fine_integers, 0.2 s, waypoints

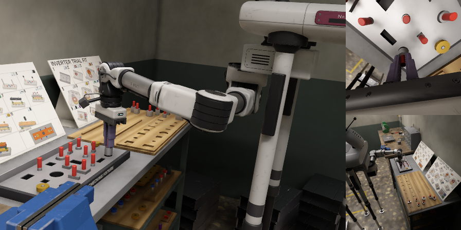R 575 283 928, 0 0 -100, 93 -37 -1, 11. Camera -30 1107 1294, 42 -87 -25, -89 -45 9
57544,28267,92827,-25928,-17633,19,1098

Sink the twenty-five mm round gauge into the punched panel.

57535,28292,92327,-25932,-17639,27,16
